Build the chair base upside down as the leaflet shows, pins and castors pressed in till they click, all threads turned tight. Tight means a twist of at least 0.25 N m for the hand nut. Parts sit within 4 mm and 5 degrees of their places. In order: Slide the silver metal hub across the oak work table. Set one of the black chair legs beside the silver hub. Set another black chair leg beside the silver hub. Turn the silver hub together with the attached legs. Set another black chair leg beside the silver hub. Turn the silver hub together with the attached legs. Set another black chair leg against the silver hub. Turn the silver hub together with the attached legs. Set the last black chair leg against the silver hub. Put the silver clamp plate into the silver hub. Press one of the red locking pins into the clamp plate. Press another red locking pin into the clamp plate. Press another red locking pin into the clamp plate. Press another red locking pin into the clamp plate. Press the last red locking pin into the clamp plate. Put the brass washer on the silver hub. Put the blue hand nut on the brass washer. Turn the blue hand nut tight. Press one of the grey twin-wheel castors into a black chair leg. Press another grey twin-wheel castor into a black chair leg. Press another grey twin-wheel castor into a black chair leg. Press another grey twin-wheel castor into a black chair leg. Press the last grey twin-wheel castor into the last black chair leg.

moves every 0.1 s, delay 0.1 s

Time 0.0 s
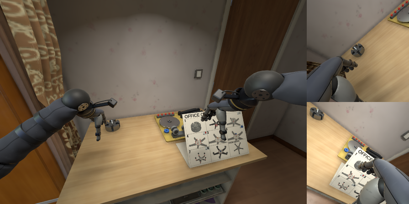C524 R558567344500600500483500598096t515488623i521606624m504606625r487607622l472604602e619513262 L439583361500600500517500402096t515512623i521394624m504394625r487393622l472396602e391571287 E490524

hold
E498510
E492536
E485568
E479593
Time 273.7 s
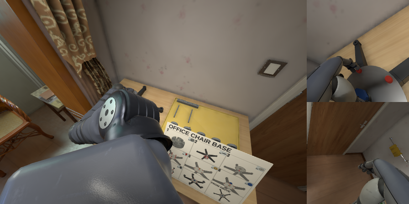C548 R621559191500600500595500531096t515488623i521606624m504606625r487607622l472604602e549505119 L456663407501600500476500403083t519503624i523406626m507406626r490460566l479461559e427607308 E572548

L482500506500490501500t493499499
L485500510500490500500t494497500
L488500512500490500500t495495500
L491499514500490500500t497494501
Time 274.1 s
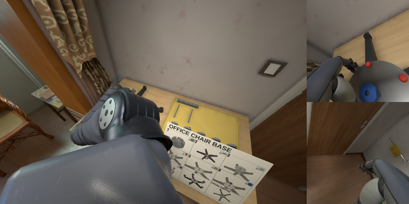C548 R621559191500600500595500531096t515488623i521606624m504606625r487607622l472604602e549505119 L449663409500600500491500400085t512505623i523406626m507406626r490460566l479461559e429608307 E572548

L494500515500490500500t500494501
L499500515500490500500t502494501
L503500514500490500500t504494501
L506499511500489500500t506494501
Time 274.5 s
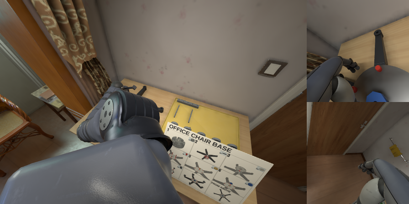C548 R621559191500600500595500531096t515488623i521606624m504606625r487607622l472604602e549505119 L447663415500600500506500400081t508502623i523406626m507406626r490460566l479461559e432610311 E572548

L509499508500489500500t508496501
L512500505500489500500t509498501
L514500500500489500500t510502501
L513500495500489500500t510506501
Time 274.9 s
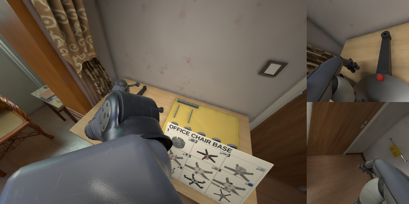C548 R621559191500600500595500531096t515488623i521606624m504606625r487607622l472604602e549505118 L450663418501600500522500402072t511492624i523406626m507406626r490460566l479461559e438613314 E572548

L510501491500489500500t508509500
L507501488500490500500t504511499
L504501486500490501500t499507499
L500500485500489500500t497505499
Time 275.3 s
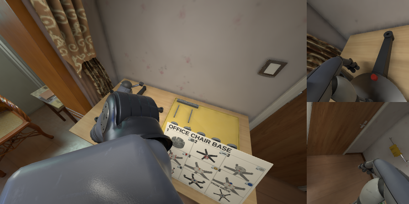C548 R621559191500600500595500531096t515488623i521606624m504606625r487607622l472604602e549505119 L453663414500600500537500407079t522500625i523406626m507406626r490460566l479461559e442617313 E572548

L496501484500489500500t495503499e502505489
L492500485500490500500t496500500
L490500487499490500500t496498500
L491500491499493500500t495497501
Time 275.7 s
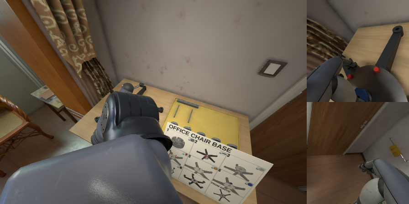C548 R621559191500600500595500531096t515488623i521606624m504606625r487607622l472604602e549505119 L451663408500600501551500414083t520504624i523406626m507406626r490460566l479461559e443620308 E572548

L495500496t495496501
Lt496496501
L499500501500500500500t496495500
Lt497498500i500501500m499501500
L501500497500498500500t499500500i500509500m499509500
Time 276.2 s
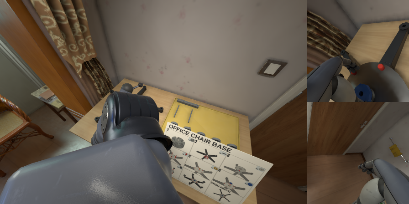C548 R621559191500600500595500531096t515488623i521606624m504606625r487607622l472604602e549505119 L449663406500600500555500417083t515504624i523406626m507406626r490460566l479461559e444621306 E572548

L504500492500494500500i500511500m500511500
L507500488500492500500i500511500m500511500
L509500487500492500500i500511500m500511500
L506500491499494501500t501490501i500501500m500502499
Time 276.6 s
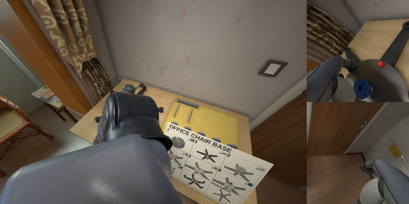C548 R621559191500600500595500531096t515488623i521606624m504606625r487607622l472604602e549505119 L451663402500600501562500422071t514504624i523418626m506417626r490460566l479461559e447623304 E572548

Lt501499500i500501500m500501500
Lt500493500i500502500m500503500
Lt500491499m500504500
L500500500
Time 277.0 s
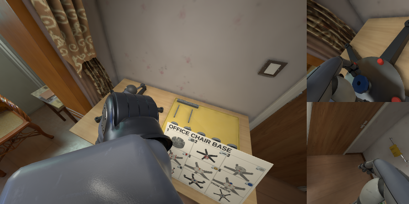C548 R621559191500600500595500531096t515488623i521606624m504606625r487607622l472604602e549505119 L452663401499600500565500424058t515495625i523422626m506423626r490460566l479461559e448624304 E572548

Lt500490500
Lt500491500i500506499m500505499
Lt501476496i499515497m500514496r500500497l500499498
Lt500494500i500505500m500507500r499500500l500500501
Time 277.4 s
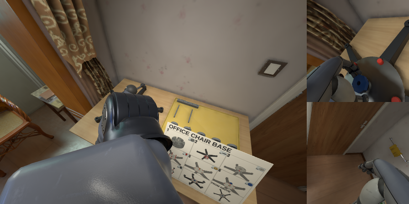C548 R621559191500600500595500531096t515488623i521606624m504606625r487607622l472604602e549505119 L452663401499600500565500424038t515481624i523428625m506427624r490460565l479461559e448624304 E572548

Lt500496501i500498501m500498501r500500501
Lt501486498i500506499m500505499r500500501l501500500
Lt503469491i499515496m499513495r500500497l501500497
Lt504460484i498521493m499520492r500500497
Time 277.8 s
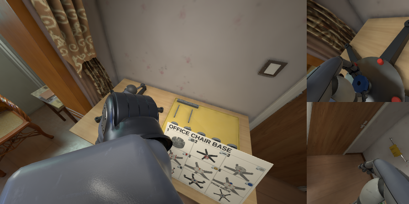C548 R621559191500600500595500531096t515488623i521606624m504606625r487607622l472604602e549505119 L452663401499600499565500424036t515479625i524427625m506427625r490460566l479461559e448624304 E572548

Lt504462485r500500497l501500497
L500501501501509499500t504460484i497523493m500522492r500500497l501499497
L500502501501522499500
L501502500500530499500t504460483r500500497l500500498
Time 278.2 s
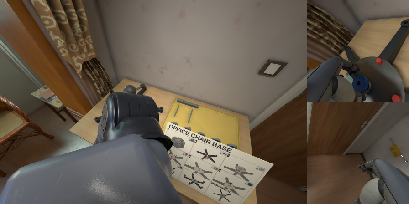C548 R621559191500600500595500531096t515488623i521606624m504606625r487607622l472604602e549505119 L452663401500600500558500419034t515478624i523429625m506429625r490460561l479461555e447623303 E572548

L501502500500533500500m499521492r500500497l500500498
L501502501500534500500
L500502500500534500500
L500502500500533499500r500499498l500499499
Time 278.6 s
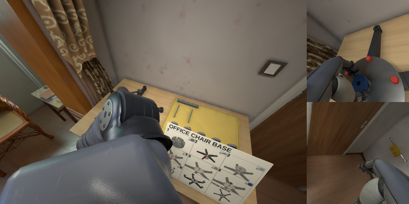C548 R621559191500600500595500531096t515488623i521606624m504606625r487607622l472604602e549505119 L452663401499600500508500400034t516478624i522428625m505429625r490460558l479460553e431612300 E572548

L501502500500533499500
L501502500500534499500e478471512
L501502500500534500500t500460483r499499499l500499499e488482512
L501502500500534500500e499495512
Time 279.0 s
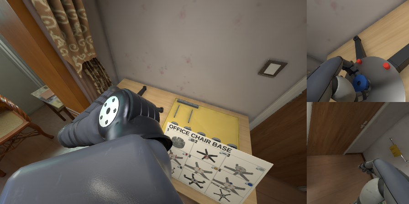C548 R621559191500600500595500531096t515488623i521606624m504606625r487607622l472604602e549505119 L452664401500600500467500406033t520478624i522428625m505430625r490459557l479459552e423603303 E572548

L502502499500534500500
L502501499500526499500t495460484i499524493m501518493r500498499
L501501500500513499500
Lt491461484
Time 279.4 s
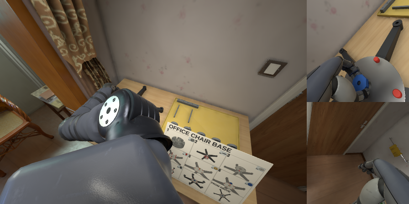C548 R621559191500600500595500531096t515488623i521606624m504606625r487607622l472604602e549505119 L452663401500600500433500426031t523477624i523429625m505432624r490457556l478459551e422600308 E572548

hold
hold
L501501499500507500500t489461483i499522493
L501501499499515500500
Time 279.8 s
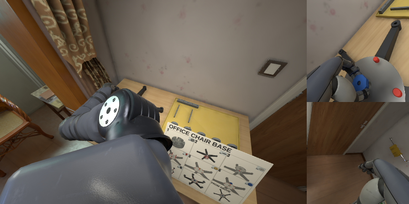C548 R621559191500600500595500531096t515488623i521606624m504606625r487607622l472604602e549505119 L452663401500600500432500427032t523477624i523429625m505431625r490457556l478459551e422600309 E572548

L501501499499520500500
L501501500500522500500t488461483
L501501500500517500500
L501501500500509500500
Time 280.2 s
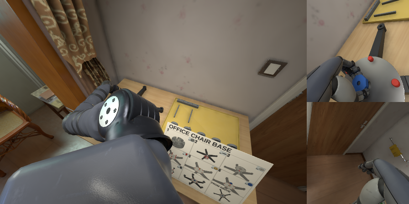C548 R621559191500600500595500531096t515488623i521606624m504606625r487607622l472604602e549505119 L452664401500600500416500446031t522477624i524430625m505431625r490457556l478459551e423599314 E572548

Lt486461483i497520494m501518492
L500501500
hold
L500501500500507500500
L500501501500515500500
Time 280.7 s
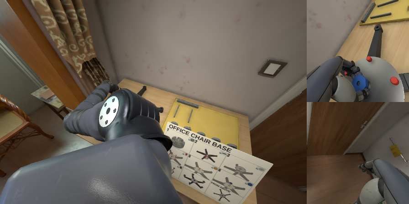C548 R621559191500600500595500531096t515488623i521606624m504606625r487607622l472604602e549505119 L452663401500600500413500451031t522477624i524430625m505431625r490457556l478459551e424598316 E572548

L500501501500521500500
L500501501500523500500
L500501501500518500500
hold
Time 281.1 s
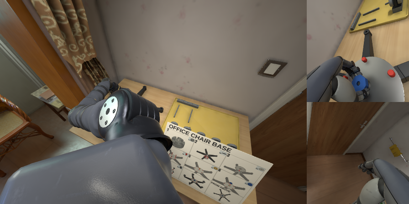C548 R621559191500600500595500531096t515488623i521606624m504606625r487607622l472604602e549505119 L452664401500600500403500474031t524476624i523430625m505431624r490457556l478459551e426597322 E572548

hold
hold
L500501500500504500500
L500501500500511500500
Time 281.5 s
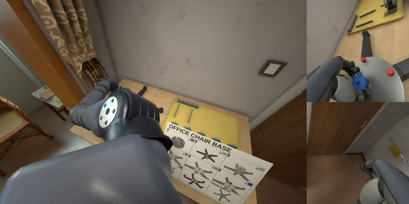C548 R621559191500600500595500531096t515488623i521606624m504606625r487607622l472604602e549505119 L452664401500600500403500476031t524476624i523430625m505431624r490457556l478459551e426597323 E572548

L500501501500516500500
L500501501500513500500
hold
hold
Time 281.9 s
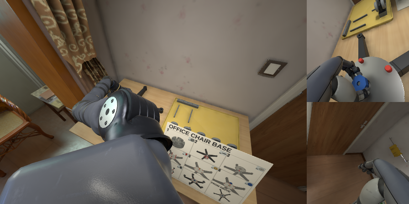C548 R621559191500600500595500531096t515488623i521606624m504606625r487607622l472604602e549505119 L452664401500600500401500489030t525476624i523430625m504431624r490457556l478459551e428596326 E572548

hold
Lt490469489i499515496m501515495
Lt494490498i500505499m501505499
Lt500501500i500499500m500499500
Lt498502500i500498500m500497500
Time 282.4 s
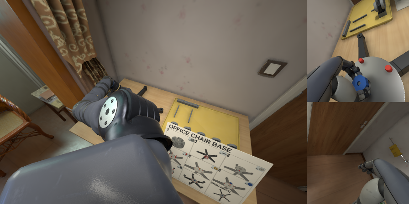C548 R621559191500600500595500531096t515488623i521606624m504606625r487607622l472604602e549505119 L452664401500600500401500490032t528477624i523429625m504431625r490457556l478459551e428596327 E572548

Lt498503500i500497500m500496500
Lt498504500i500496500m500496500
L500500500500501500500t493513500i500488500m501487500r500502504l500500503
Lt491514500i500489500m501486500r500501504l500501503
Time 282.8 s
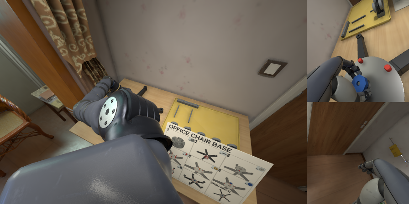C548 R621559191500600500595500531096t515488623i521606624m504606625r487607622l472604602e549505119 L452664401500600500400500491044t525483624i523423625m504424625r490457556l478459551e428596327 E572548

Lt492510500m502490500r500502507l501502506
Lt495503500i500497500l500501504
Lr500500504l500500503
Lt498499500r500500502l500500502
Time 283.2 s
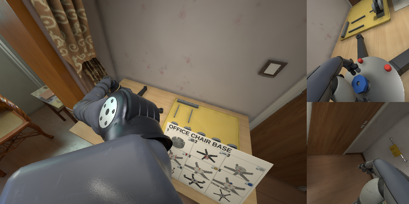C548 R621559191500600500595500531096t515488623i521606624m504606625r487607622l472604602e549505119 L452664401500600500400500492062t517492624i523415625m506414625r490459563l478460557e428596327 E572548

L501497500r500500502
L504484499500502500500
L510472496500505500500t499500501r500500502l501500501
L529472490500513500500
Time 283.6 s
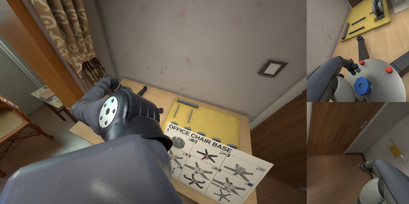C548 R621559191500600500595500531096t515488623i521606624m504606625r487607622l472604602e549505118 L455658400500600500400500495062t515492624i523415625m506414625r490459565l478460559e426594326 E572548

L548480485500521500500
L558486482500527500500
L560490480500529500500e511497519
L561491479499530500500e514494524
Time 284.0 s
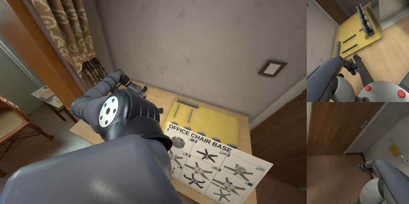C548 R621559191500600500595500531096t515488623i521606624m504606625r487607622l472604602e549505119 L474651394500600501403499526062t515492625i523415625m506414625r490459566l479460559e427593329 E572548

L559491479499530500500
L554491480499527499500
L549491482499522499500
L540493485499516499500
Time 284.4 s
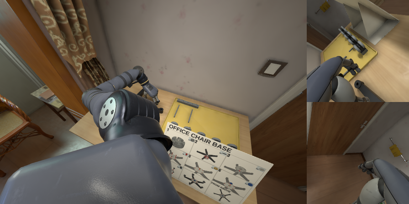C548 R621559191500600500595500531096t515488623i521606624m504606625r487607622l472604602e549505119 L500647384500600500424500565062t515492625i523415625m506414625r490459566l479460559e437590342 E572548

L529495489500511500500
L515497494500506500500
hold
hold
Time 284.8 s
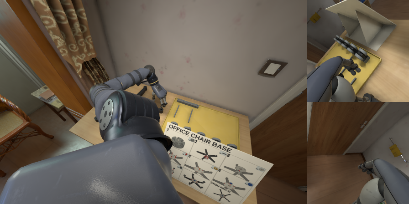C548 R621559191500600500595500531096t515488623i521606624m504606625r487607622l472604602e549505119 L508645381499600500431499573062t515492625i523415625m506414625r490459566l479460559e440589346 E572548

L499500500
hold
R500495500e500495500 L500495500e499493500
R500487500e500487500 L500487500e499485501
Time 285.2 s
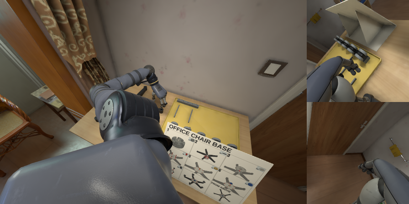C548 R621559191500600500595500531096t515488623i521606624m504606625r487607622l472604602e549505119 L508645381500600500431500573062t515492625i523415625m506414625r490459566l479460559e440589346 E572548

R500481500e500481500 L500481500e500480500
R499481499e500480500 L500481500e500480500
R500486499e500485500 L500486500e500485500
R500494500e500493500 L500493500e500493500
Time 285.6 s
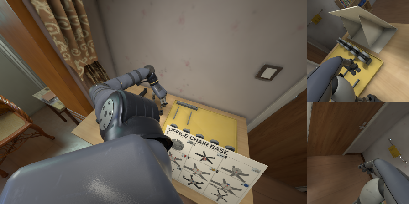C548 R621559191500600500595500531096t515488623i521606624m504606625r487607622l472604602e549506119 L508645381500600500431500573062t515492625i523415625m506414625r490459566l479460559e441590346 E572548

hold
L500500500
hold
hold
B500500499
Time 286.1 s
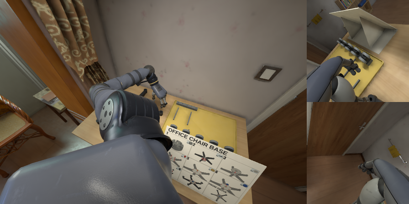C548 R621559191500600500595500531096t515488623i521606624m504606625r487607622l472604602e549505119 L508645381500600500431500573062t515492625i523415625m506414625r490459566l479460559e440589346 E572548

B500500492
B500500480
R500500499 B500500466
R500500498 L502499499 B500500453
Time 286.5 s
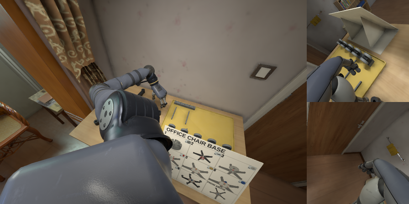C548 R621559191500600500595500531096t515488623i521606624m504606625r487607622l472604602e549505118 L508646381500600500431500573062t515492625i523415625m506414625r490459566l479460559e440589345 E572548

B500500443
R500500498 B500500434
B500500428
L500500500 B500500424
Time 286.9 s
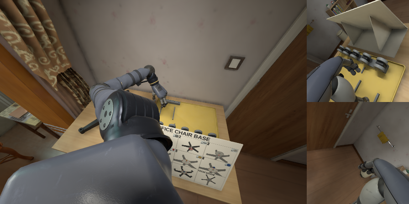C548 R621559190500600500595500531096t515488623i521606624m504606625r487607622l472604602e549505118 L508645381500600500431500573062t515492625i523415625m506414625r490459566l479460559e441589346 E572548

B500500423
R500500499 B501500425
B501500428
R500500500 B500500434
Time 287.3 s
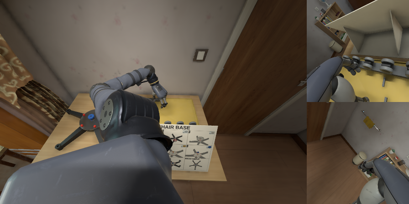C548 R621559190500600500595500531096t515488623i521606624m504606625r487607622l472604602e552505120 L508645381500600500431500573062t515492625i523415625m506414625r490459566l479460559e438589345 E572548

B500500443
B500500454
R499499501 B501500466
B501500479
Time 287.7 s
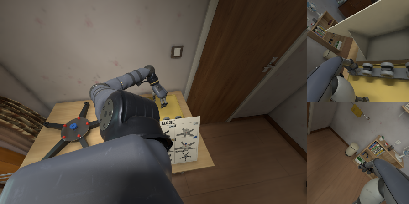C548 R621559190500600500595500531096t515488623i521606624m504606625r487607622l472604602e550505119 L508645381499600500431500573062t515492625i523415625m506414625r490459566l479460559e439589346 E572548

R501500502 L499500501 B500500492
L498500501
L498500500
hold
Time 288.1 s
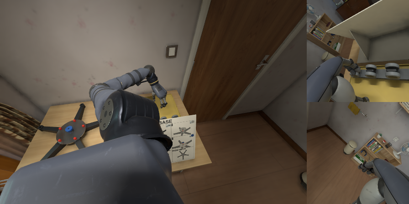C548 R621559191500600500595500531096t515488623i521606624m504606625r487607622l472604602e549505118 L508645381499600500431500573062t515492625i523415625m506414625r490459566l479460559e440589346 E572548

R500500500
hold
hold
hold
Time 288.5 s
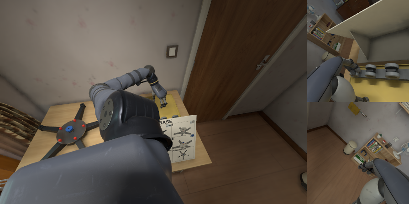C548 R621559191500600500595500531096t515488623i521606624m504606625r487607622l472604602e549505119 L508645381500600500431500573062t515492625i523415625m506414625r490459566l479460559e440589346 E572548

hold
L513501495500505500500
L528503490500511500500
L542504487500517500500
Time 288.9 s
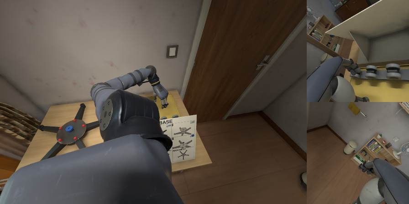C548 R621559191500600500595500531096t515488623i521606624m504606625r487607622l472604602e549505119 L512646380500600500435500576062t515492625i523415625m506414625r490459566l479460559e442589347 E572548

L549506484500522500500
L548508485500523499500
L544510486500522499500
L537515487500519499500
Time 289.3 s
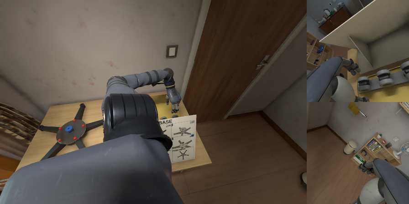C548 R621559191500600500595500531096t515488623i521606624m504606625r487607622l472604602e549505119 L533650372499600500465500594062t515492625i523415625m506414625r490459566l479460559e462588358 E572548

L531523489500517499500
L521527492500512500500
L512525496500506500500
L504517499
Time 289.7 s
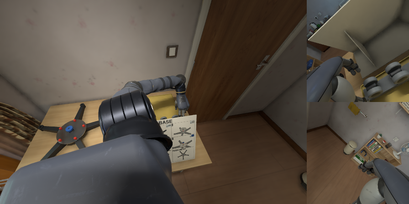C548 R621559191500600500595500531096t515488623i521606624m504606625r487607622l472604602e549505119 L542660369499600500483500598062t515492625i523415625m506414625r490459566l479460559e476596357 E572548

L500508500
hold
L499500499
hold
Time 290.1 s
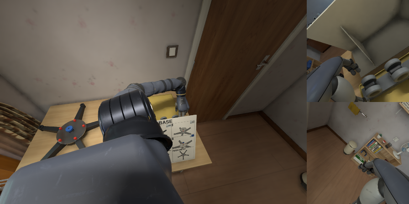C548 R621559191500600500595500531096t515488623i521606624m504606625r487607622l472604602e549505119 L543662369500600500483500599062t515492625i523415625m506414625r490459566l479460559e477597356 E572548

L500509500
L500524500
L500531499
L500528500
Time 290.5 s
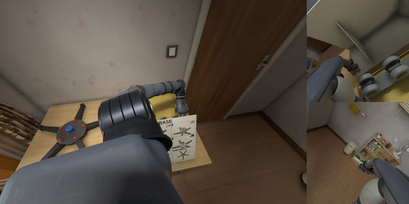C548 R621559191500600500595500531096t515488623i521606624m504606625r487607622l472604602e549505119 L543670369500600500483500598062t515492625i523415625m506414625r490459566l479460559e480601354 E572548

L500518500
hold
hold
hold
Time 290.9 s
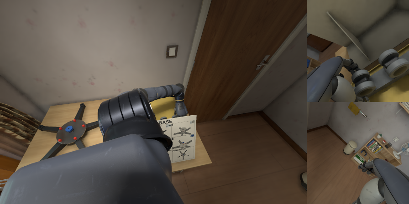C548 R621559191500600500595500531096t515488623i521606624m504606625r487607622l472604602e549505119 L543675369500600500483500598062t515492625i523415625m506414625r490459566l479460559e481602353 E572548

hold
Lt500497500i500505500m500505501
Lt500490500i500512500m500512501
Lt500490500i500512500m500512500
Lt500490500i500511500m500512500
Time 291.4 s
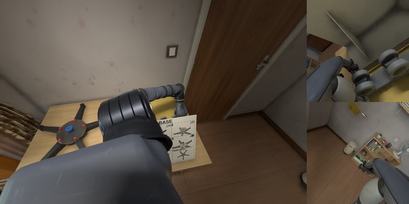C548 R621559191500600500595500531096t515488623i521606624m504606625r487607622l472604602e549505119 L543675369500600500483500598054t515489625i523420625m506419626r490459566l479460559e481602353 E572548

Lt500499500i501500500m500506500
Lt501491498i500504499m500504498r500500499
Lt502474493i499511497m500510495r500500497l500500498
Lt504459487i498519495m499518493
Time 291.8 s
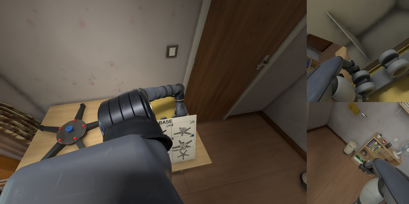C548 R621559191500600500595500531096t515488623i521606624m504606625r487607622l472604602e549505119 L543674369500600500483500598043t515485625i524426625m506427626r490459566l479460559e481602353 E572548

L500497500t504459486i498520495m499519493r500500497l500500497
L500485500t504458485i497523494m499522492r500500497
L498470500500498499500r500500497l501499498
L491456500500493499500r500500497l501499498
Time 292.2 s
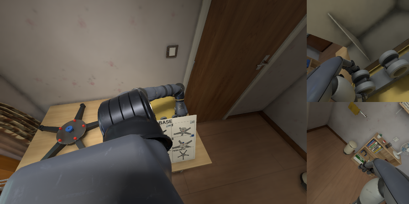C548 R621559191500600500595500531096t515488623i521606624m504606625r487607622l472604602e549505119 L543671369500600500482500598040t515482624i524427625m506427625r490459562l479460556e478600354 E572548

L482452499500488500500r500500497l500499498
L472463497500484500500e452476502
L465477496499482499500t505459486i498522494m499520493r500499497l500500498e450492488
L459486497499481499500t504461486i498521494e449507473
